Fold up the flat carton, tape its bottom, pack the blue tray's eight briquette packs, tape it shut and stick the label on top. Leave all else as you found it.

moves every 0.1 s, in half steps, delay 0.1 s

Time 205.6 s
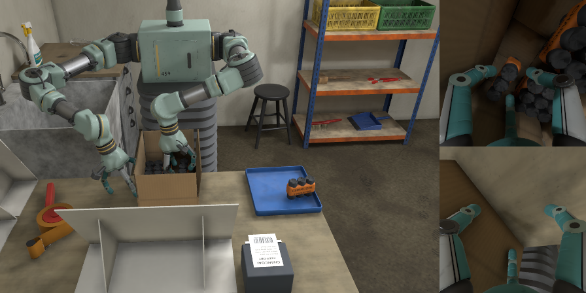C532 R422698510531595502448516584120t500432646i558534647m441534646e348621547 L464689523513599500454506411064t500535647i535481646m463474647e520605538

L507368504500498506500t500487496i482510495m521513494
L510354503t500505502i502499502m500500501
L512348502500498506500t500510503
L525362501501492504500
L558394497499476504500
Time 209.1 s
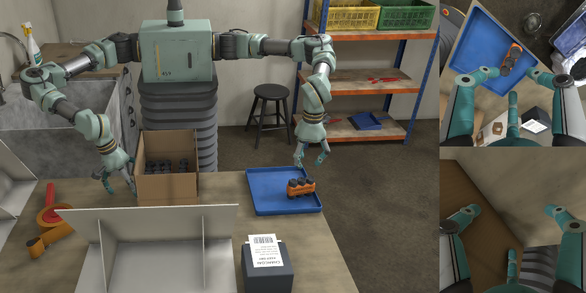C532 R422698510531595502448515584120t500432646i558534647m441534646e348621547 L569674508500600500597500475052t500534647i530483647m471483646e584601577

R509496490500496500500 L490586499
L496562501500498500500
R503496497 L497546503
Rm499498500 L497532503
Rt500499500m499498501 L499520504
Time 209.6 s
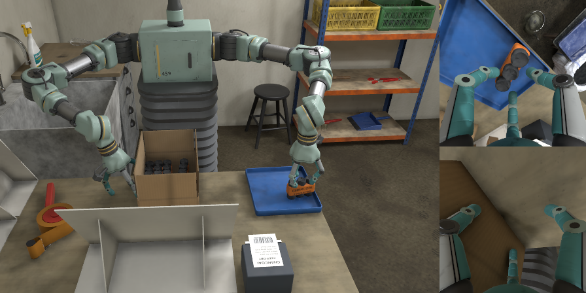C532 R424698508531595503446515583119t500433646i558534647m442535646e350621545 L567690507501600500597500477052t500534647i530483647m471483646e583611574

L499510502
Rm499497501
hold
hold
Lt500496500i496502500m503502500
Lt500488500i490506500m510505500
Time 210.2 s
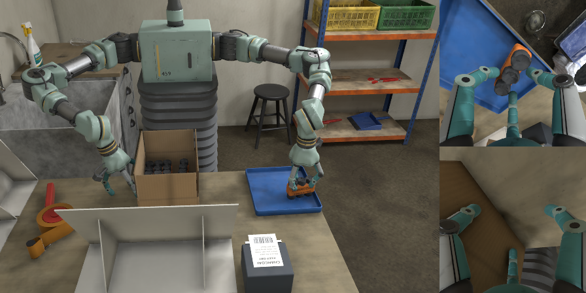C532 R424698508531595503446515583119t500432647i558534647m442535647e350621545 L567692507501600500597499477052t500534647i530483647m471483646e583613573

Rm498497499 Lt500488500i490506500m510505500
L499498502t500500499i499501499m500500499
Lt500499497i492505495m504501497
Rt500499500m497497500 Lt500493496i485509493m510504495
Lt500490496i484510493m513506495
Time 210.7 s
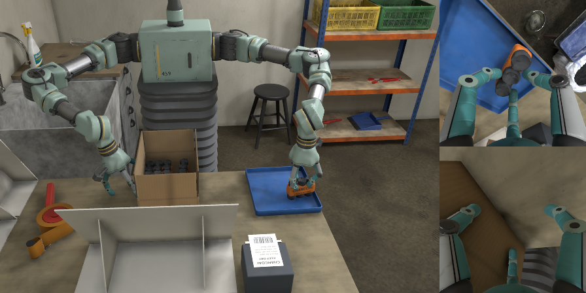C532 R424698508531595503446515583119t500432647i558534647m442534646e350621545 L567693507501600500597500477040t500527645i525485646m476488645e582613573

Lt500489496i483510493m514505495
Lt500490497i482511492m512502496
L499498504m511499497
Lt500493498i484511493
Rm497497500 Li484512493m511498497
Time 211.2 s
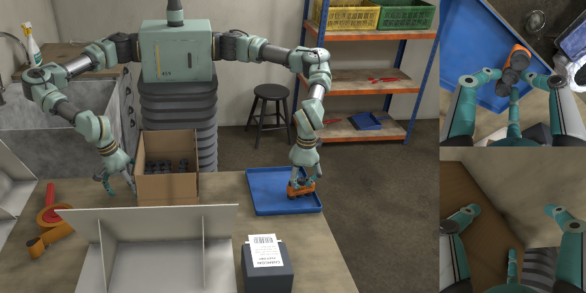C532 R424698508531595503446515582119t500432647i558534647m442534647e350621545 L567693507501600500597499477033t500523645i525485646m480492644e583613573

L501498503499500502500
hold
Rm496498500 L501498503m511497497
L501494504
Rt500501500 L499486504
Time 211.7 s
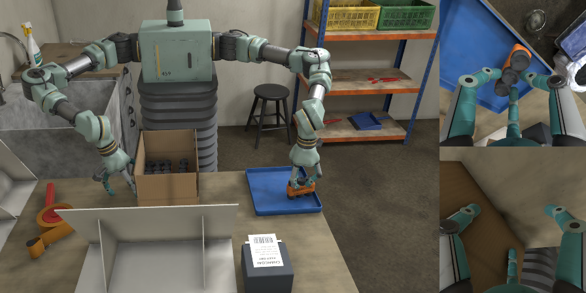C532 R423698508531595503446515582119t500432647i558534647m442534647e350621545 L567693507500600500597500477033t500523645i526485646m481491644e583613574

L499468504
L499446502t500493497i482510492m510505495
L499414502
Rm496497499 L497390503498502499500
L479376502498512499500i482511492m509500497e490432497
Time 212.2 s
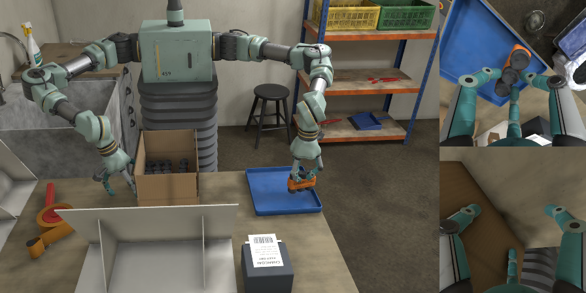C532 R424698508531595503445515582119t500432647i558534647m441534647e350621545 L567684507500600500597500477031t500522644i525485647m482494643e583609575

L451378502501524498500m509498497
L412394500501544496500
Rm496498499 L379412498502560494500i483512492
L358426498502572494500m509497498
L348432497502576494500
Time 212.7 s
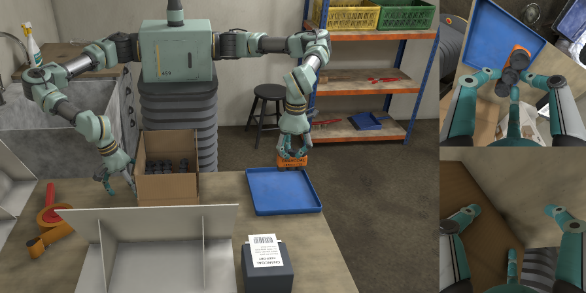C532 R424698508531595502445515582119t500432647i558534647m441534646e350621545 L553662507502600499588498453031t500522644i526485646m482494643e580596573

L348434499504578495500
L345436500502578494500
Rm497498500 L347436501502578494500
L348436499501578496500i483513492m510497497
L348438499501578496500
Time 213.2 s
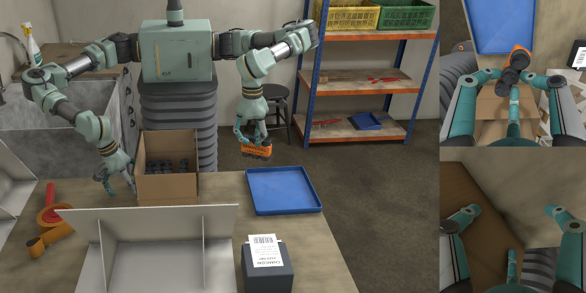C532 R424698508531595502446515582120t500432647i558534647m441534646e350621545 L522650506506600499551496414031t500522644i526485647m482493643e565585562

Rt500499500 L346442498502580494500
L343456499502580494500
L341468499502582494500
L341482499502582494500i483512492m509496497
Rm498498500 L346494498501580496500
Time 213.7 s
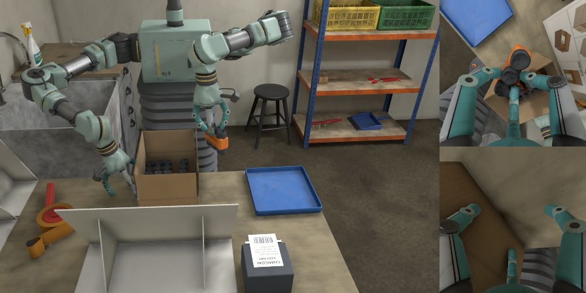C532 R423698508531595502446515582120t500432647i558534647m440534646e350621545 L490640505509600496496497400031t500522644i526486647m483493643e542576552

L371526498501566496500
L403560497501550496500i481510492m507502497
Rm499499500 L441602494499528496500
L471632491499514496500
Rm499500500 L488646490499504496500
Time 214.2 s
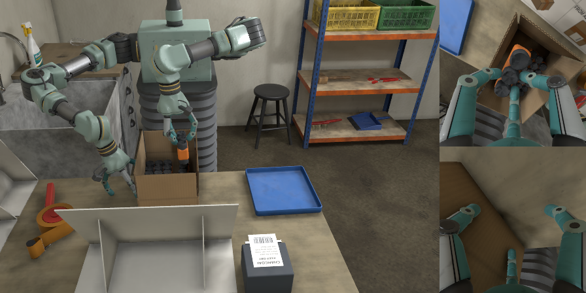C532 R423698508531595502446516583120t500432647i558534647m440533647e350621545 L467651503511599494458499409031t500522644i526485647m482494643e521580545

Rm499500500 L496646492i483511493m509499497
Rm499500500 L498636493
L501624496
L503608497
Rm500499500 L505590497i484512492
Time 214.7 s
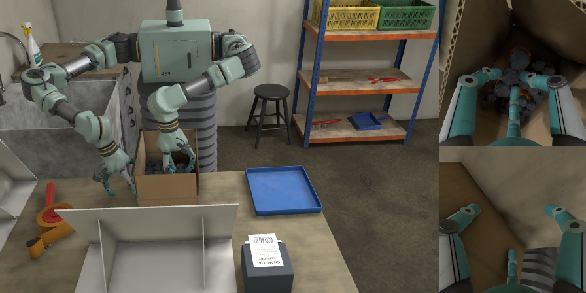C532 R423698508531595503446515583120t500432647i558534647m440534647e350621545 L466679501512599494457500410031t500522644i526485647m482494643e517598539

L503564497
L502538501
L504518501m510498497
L503504503
Rm499500500
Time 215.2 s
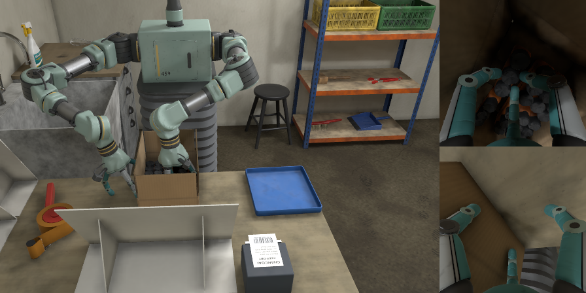C532 R423698508531595503446515583120t500432647i558534647m441533647e350621545 L466691500512599494457499410031t500522644i526485647m483494643e516607538

Rm500501500
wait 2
Li483512492m509498497
L503498503500500500500t500497499i491506497m505499499
Lt500499500i499500500m500501500
Lt500502500i501499500m499499500
Lt500503500i502499500m497498500
